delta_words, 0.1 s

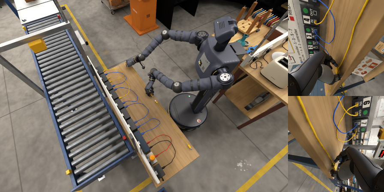R -194 1213 1091, -36 74 57, -85 -1 -53, 15, tips 15 26 124, 15 68 125, 6 43 74, -10 40 66, -21 39 59. L 46 1214 703, 35 74 -57, 85 0 53, 14, tips 14 -27 125, 15 -68 126, 7 -43 74, -10 -40 66, -21 -39 59. Base. Camera 1227, -2 87 49, 100 2 0

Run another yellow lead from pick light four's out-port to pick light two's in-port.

R down 2 tipaway 0 close 4t501504500i500496500m500500500l500500500 L down 2 near 1 tipaway 0 close 5t501495500i501505500m500500500r500500500l500500499 B500500500
